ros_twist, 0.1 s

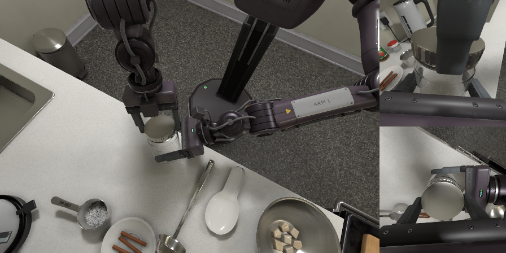R 651 -100 182, 22 29 -93, -53 84 14, 81. L 675 -87 106, 57 -73 -39, -82 -46 -34, 84. Camera 799 29 652, -36 -12 -92, -47 88 7

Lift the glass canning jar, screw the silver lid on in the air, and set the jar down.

right_twist: {linear: {x: 0.000, y: 0.000, z: 0.000}, angular: {x: 0.00, y: 0.00, z: 0.00}}
right_gripper: {position: 0.071}
left_twist: {linear: {x: 0.000, y: 0.000, z: 0.000}, angular: {x: 0.00, y: 0.00, z: 0.00}}
left_gripper: {position: 0.073}
